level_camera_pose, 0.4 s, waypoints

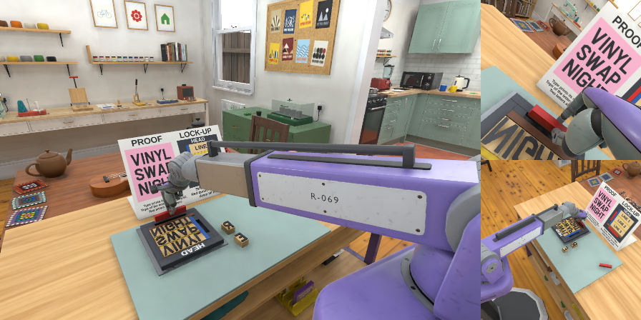R -231 484 715, 1 100 0, -59 1 81, 0, tips 15 40 121, 16 65 123, 7 32 70, -8 29 64, -17 31 56. Base. Camera 550, 0 38 92, 100 -1 0
R442621429501600500441501581000t500500500i500500500m500500500r500500500l500500500 B500500500

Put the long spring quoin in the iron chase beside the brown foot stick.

R441621428501600500442500581000t502511496i501489498r500500498l501500501
